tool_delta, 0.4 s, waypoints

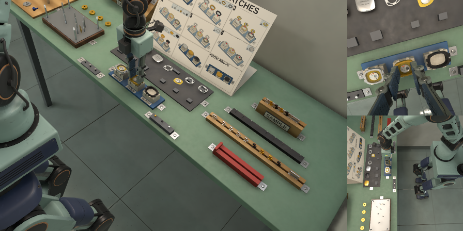R -45 731 743, 3 100 4, 74 1 -67, 26. Base. Camera 1616, 8 78 62, 99 -11 0

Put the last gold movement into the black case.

R504502490500500492496 B500500500
